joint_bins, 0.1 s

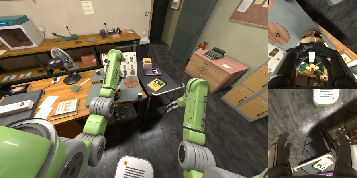R joints 7 -25 96 46 110 160 12, 469 -247 215, 0 0 -100, 0 100 0, 126, tips 18 -74 147, 18 74 147, -18 74 147, -18 -74 147. L joints 2 19 69 30 108 149 86, 613 256 271, 8 17 -98, -89 45 1, 0, tips 19 7 146, 18 -6 146, -18 -16 147, -18 13 147. Torso joints 848. Base. Head 10 48. Camera 112 14 792, 66 12 -75, 17 -98 0

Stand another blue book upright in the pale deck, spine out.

128 128 128 128 128 128 128 255 128 128 128 128 128 128 128 128 128 128 128 128 128 128 126 130 129 127 129 0 128 128 128 128 128 128 128 128 128 128 128 128 128 128 128 128 128 128
